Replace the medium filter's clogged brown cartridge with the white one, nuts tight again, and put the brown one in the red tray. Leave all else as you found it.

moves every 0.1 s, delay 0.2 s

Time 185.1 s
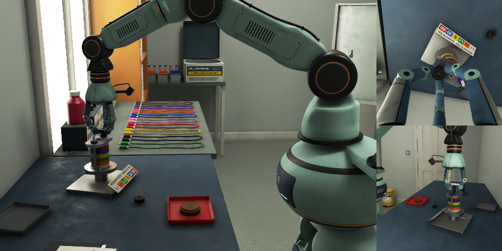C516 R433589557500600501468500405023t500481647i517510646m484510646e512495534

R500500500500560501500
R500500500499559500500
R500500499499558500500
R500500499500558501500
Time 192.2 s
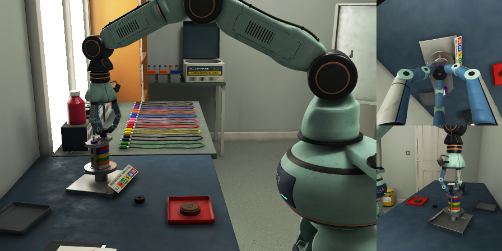C516 R433590557500600500553500415023t500481646i518510646m484510646e512496535

R500500499500560501500t500513494i486492492m514491492
R500500499500559501500i485492492m515490491
R501499499500558500500m514491492
R500499499499559500500
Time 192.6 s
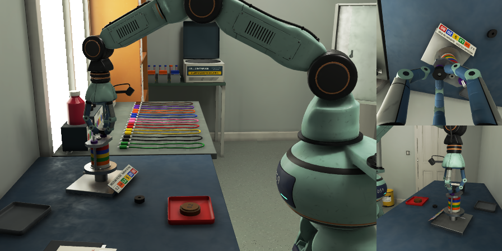C516 R433590557499600501468500405023t500480646i518509645m484510646e512495535

R500500499500560501500
R500500499500560501500
R500499499500558501500
R500499500500559500500
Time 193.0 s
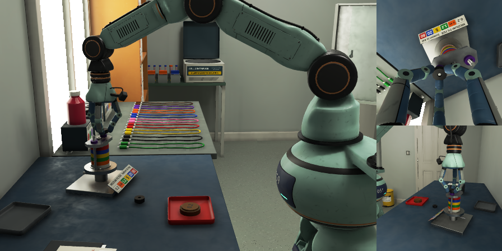C516 R433590557500600501406500465023t500481646i517509645m483510646e512495535

R500500499499558501500
R500500499500560501500
R500499500500558500500
R499500500500559500500
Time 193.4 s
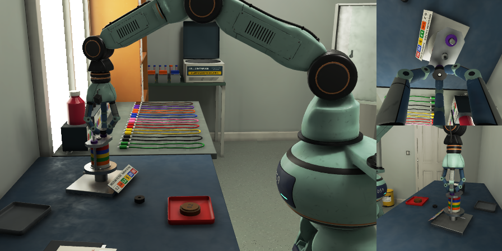C516 R433590557500600500414500550023t500481646i517510646m483510646e512495535

R499500500500559501500
R500499500500558501500
R500499500500558501500
R499500500500559500500
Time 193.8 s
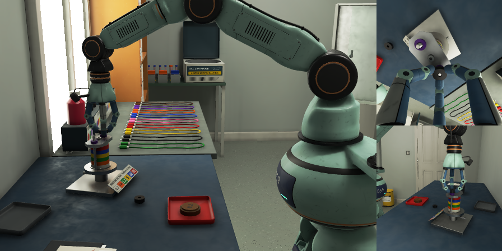C516 R433590557500600500485500599023t500481646i517510646m483510646e512496535

R500500500500559500500
R500499500501557501500
R500500500501548501500
R500500500500535500500
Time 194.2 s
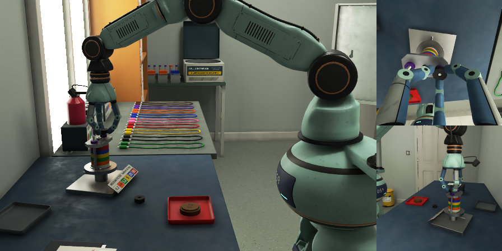C516 R433590557500600500567500574023t500481646i518510646m483510646e512496535

R500499500500520500500t500511496i487493494m512491494
Rt500509496i490495495m509492495
hold
Rt500510496i488494494m511491494
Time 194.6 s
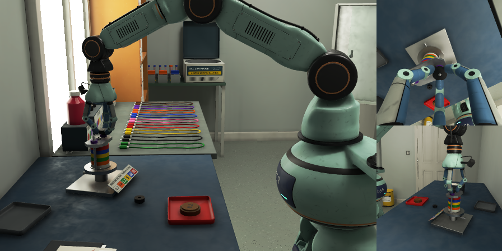C516 R433590557500600500592500538023t500481646i518509646m484511646e512496535

Rt500508496i490495495m509493495
Rt500503499i496498499m503498499
R500498500t500499500i501500500m499501500
R500497500t500497500i503502500m497502500
R500495500t500495500i504503500m496502500
R501489500t500487500i511507500m489506500
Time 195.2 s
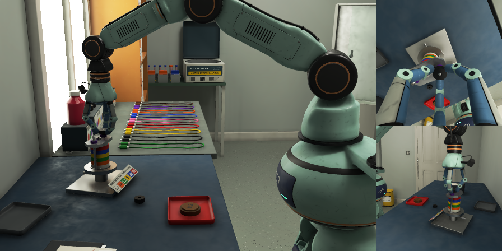C516 R433590557500600500592500538026t500480647i519510646m483511646e512495534

R501483499500498500500t500489500i508505500m490504500
R505479494500486500500t500493500m493503500
R511479487500472499500
R521488476500460499500
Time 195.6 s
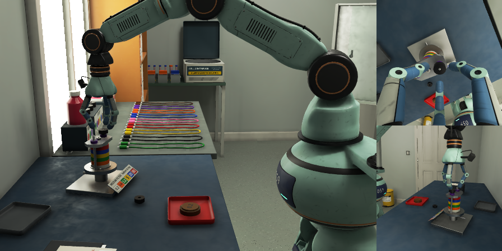C516 R433584556499600501591500542048t500468647i528516646m473516646e513493534

R529499466500452499500
R532507461500448499500
R531513462500447499500
R529521464499446499500
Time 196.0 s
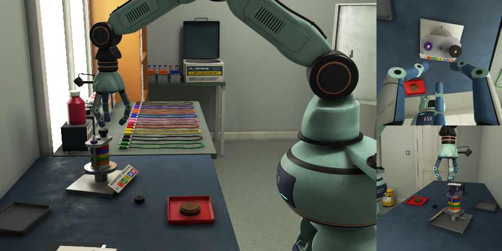C516 R443580544499600501549500587050t500467647i529516646m472516646e520482528

R527528468499447499500
R524536472500447499500
R520540475500447499500
R518542477499447499500
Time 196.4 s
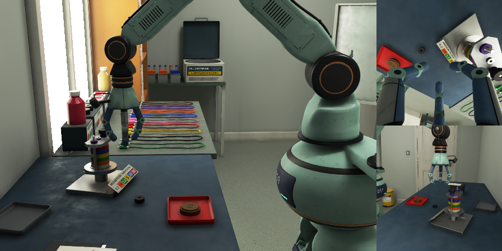C516 R455590529500600501470499595050t500467647i529516646m472516646e525475521

R517543479499447500500
R515542482500450500500
R511537486500457500500
R506529492500470500500
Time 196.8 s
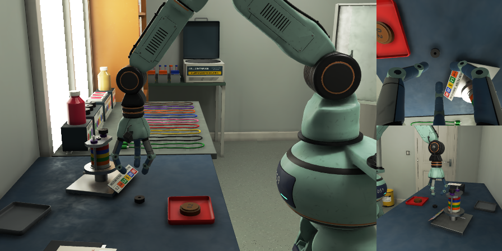C516 R463609519500600500411499545050t500467647i529516646m472516646e521479517

R502520497500483500500
R501512499500493500500
R501506500
R500502500
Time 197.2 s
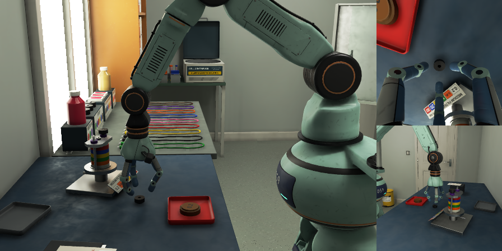C516 R465621516500600501400500507050t500467647i529516646m472516646e515485515

hold
hold
hold
R499503500t500505500i496498500m504498500
R499506500
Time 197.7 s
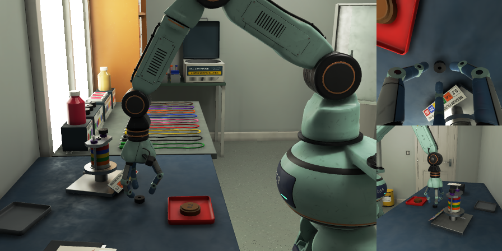C516 R466622516499600501400499507050t500467647i529516646m472516646e515486515

R499512500499500499500t500505500m504498500
R499515499t500505500i496498500m504498500
R499512499t500505500m504498500
R500508500t500505500i496498500m504497500
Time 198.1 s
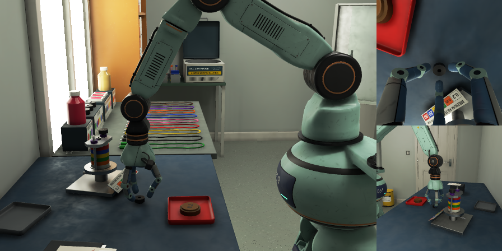C516 R465625516500600500400500507041t500472647i525514646m476514646e513489515

Rt500505500i496498500m504497500
R500501500t500505500m504497500
Rt500505500i496498500m504498500
Rt500505500m504498500
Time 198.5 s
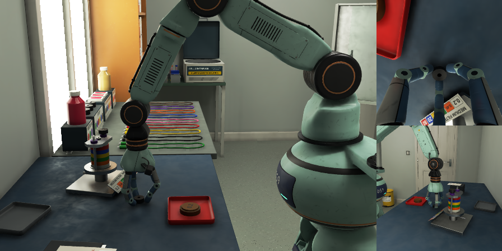C516 R465628516500600500400500507030t500478647i521512646m480512646e511491515

Rt500501500i499499500m501500500
R500499500t500505497i495497497m506496497
R500495500t500509495i488493494m512492493
R500487500500497500500t500513493i484491491m517490490
R497475502500483500500m516491491
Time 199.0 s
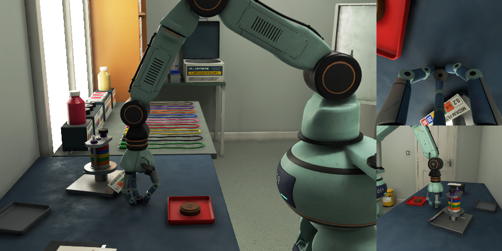C516 R465628516500600500400500507025t500481647i519511646m482511647e511491515

R493464505500468500500t500512495m515492493
R488459509500457500500i485491493
R483458512500451500500
R480459514500449500500
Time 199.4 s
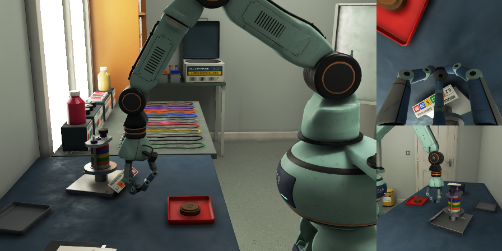C516 R463618517500600500402500482023t500483646i518511645m483509645e516485515

R480459514500448499500
R479458514500446499500
R478461514500448500500
R475464516500448500500
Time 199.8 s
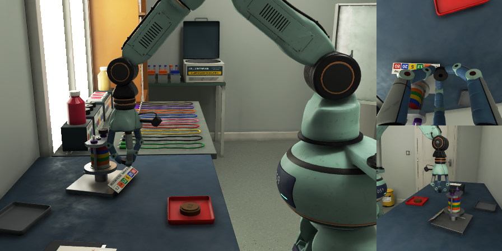C516 R455599522500600499442500418023t500483646i519511646m483510646e521479518

R472469519500448500500
R467474522500447500500
R465481523500448500500
R468491522500453500500
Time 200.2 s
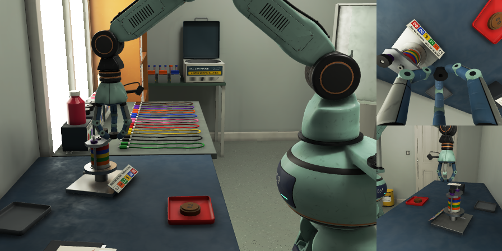C516 R446585529501600499508499400023t500483646i519511646m483510646e521479521

R473500518500461501500
R483509510500473501500
R493513504500483501500
R498510501500491500500
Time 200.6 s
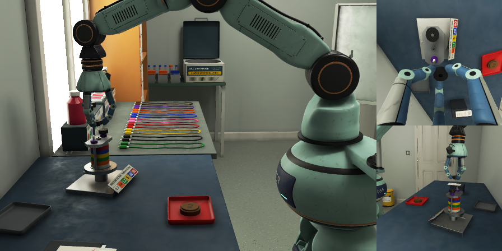C516 R432578538501600499573499431023t500483646i519511646m483510646e513490526

R500505500
R500502500500500501500
hold
R500500500
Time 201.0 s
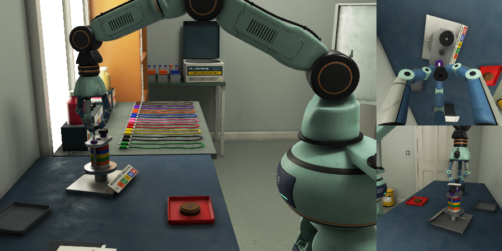C516 R429583540501600499586499450023t500483646i519511646m483510646e511494527

hold
Rt500511495i484491492m516493492
hold
R500500500
R499504500
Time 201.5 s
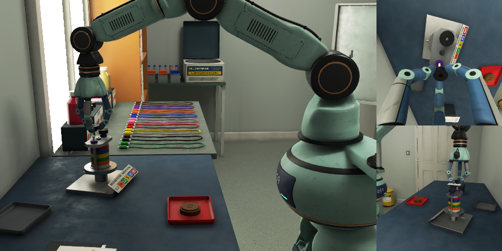C516 R429583540500600499586500449023t500483646i519511646m484510646e511493527

R499509500
R499511500
R499510500501500500500
R499506500
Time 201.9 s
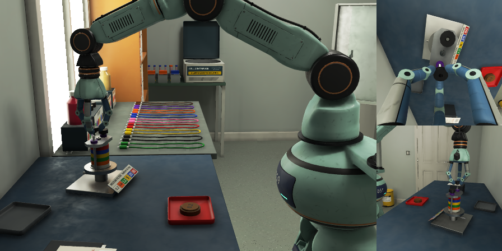C516 R429585540500600499586500449023t500483646i519511646m484510646e511494527

hold
R500501500
hold
hold
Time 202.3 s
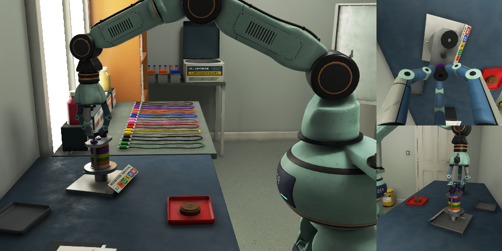C516 R429588540500600500586500449023t500483646i519511646m484510646e510496527

hold
R500502500
R500505500500504500500
R500504500500523500500
R501501501500543500500
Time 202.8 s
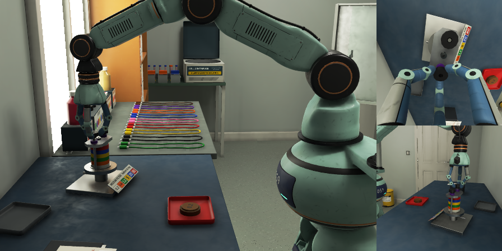C516 R429588540500600500586500449023t500483646i519511646m484510646e510496527

R501500501500552500500
R501500501500554500500m514491492
R502500501500555500500
R502500500501554500500
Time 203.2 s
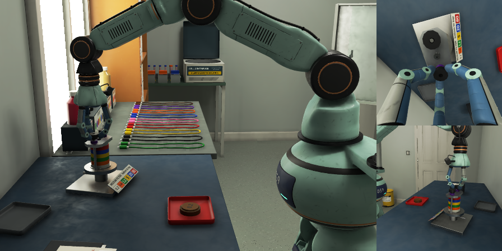C516 R429589541500600500547500412023t500483646i519510646m484510646e510496527

R502500500501555500500
R502500499500556501500
R502500499500554501500
R502500499500555500500
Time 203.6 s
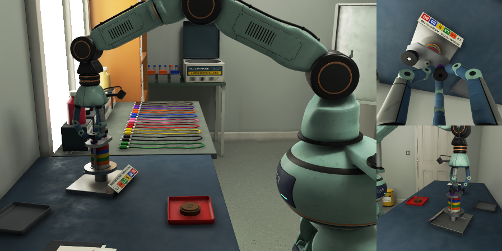C516 R429589541501600501467501406023t500483646i519510646m484510646e510496527

R502500498500556500500
R502501498500556501500
R501500498500555501500
R501500498500554500500
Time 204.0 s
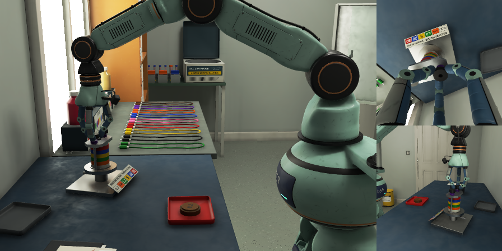C516 R430589541500600500408501460023t500483646i518511646m483510646e510495527

R500501498500555500500
R500501497500555500500
R500500497500554501500
R499500498500554501500
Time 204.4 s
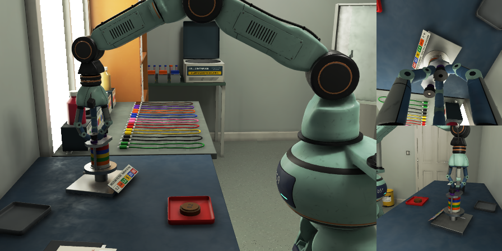C516 R430589540500600500409500541023t500483646i518511646m483510646e510495527

R499500498500555500500
R499501498500554500500
R499501499501554501500
R498500499501555501500
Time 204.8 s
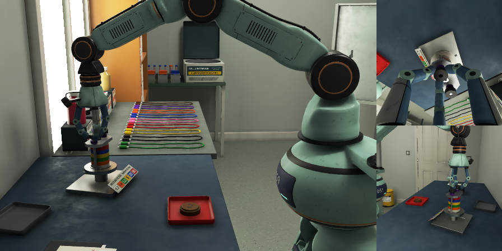C516 R430589540500600500469500595023t500483646i519511646m483510646e510495526

R498500499500555500500
R498500500500555500500
R498501500500555501500
R499501500500554501500
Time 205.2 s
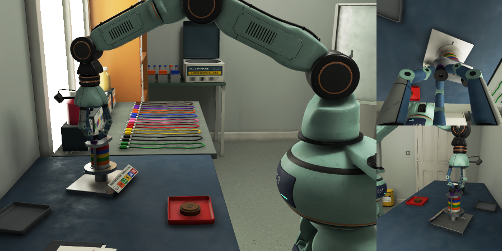C516 R429589540500600500549499587023t500483646i519511646m484510646e510496526

R499500500500545500500
R499500500500534500500t501510495i483492491
R500500500501518500500
hold
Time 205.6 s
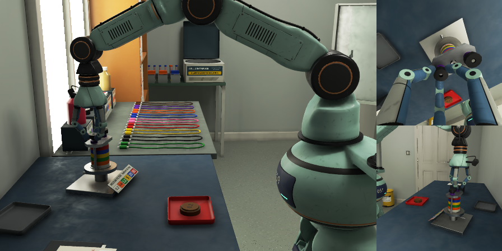C516 R429589540500600500594500535023t500483646i519511646m484510646e510497526

R500500500500501500500t501509496i485494493m512493494
Rt501507497i488495494m510495495
Rt501506497i489496495m508496496
R500500500500499500500t500502499i495498498m504498498
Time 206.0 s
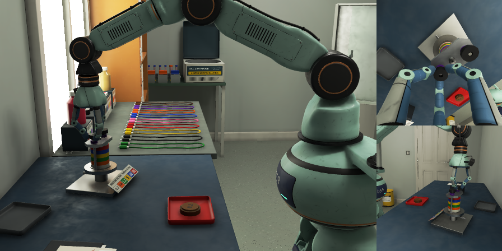C516 R429589540500600501599500513023t500483646i519511646m484510646e509497526

R500500500500498500500t500499500i501500500m499500500
R500500500500497500500t500497500i502501500m498501500
R500501500500496500500t500496500i504502500m496502500
R500501500500489500500t500496500
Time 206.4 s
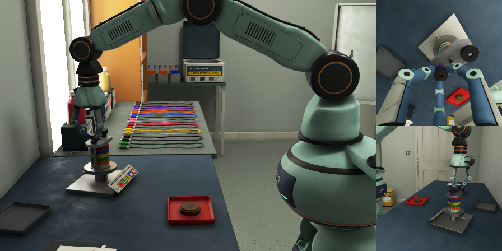C516 R429589540500600500599500514025t500482646i520512646m483511646e510496526

R500500500500479500500t500496500
R500499500500465500500t500496500i499499500
R500499500500453499500i499499500
R501500500500447499500m499500500
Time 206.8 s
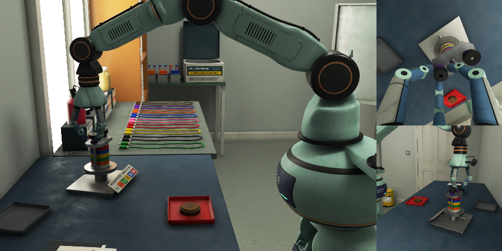C516 R429590540500600500595500532033t500477646i523513646m479512646e510496526

R501500500499445499500i500500501m499500501
R501499501499444500500
R501499501500445500500
R501499500500445499500
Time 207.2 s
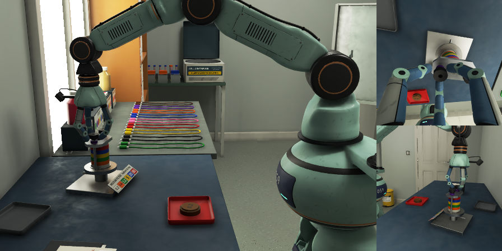C516 R429589540501600500546499589035t500475646i522513646m478513646e510496526

R500499500500445499500
R500500501499445500500
R501500500499445500500
R500500500500444499500
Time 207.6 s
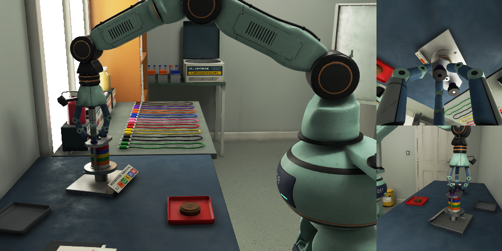C516 R429589540500600501465500594035t500475646i522513647m478513647e510496526

R500500500500444499500
R500500500500444499500
R500500500500446500500
R500500500500446500500
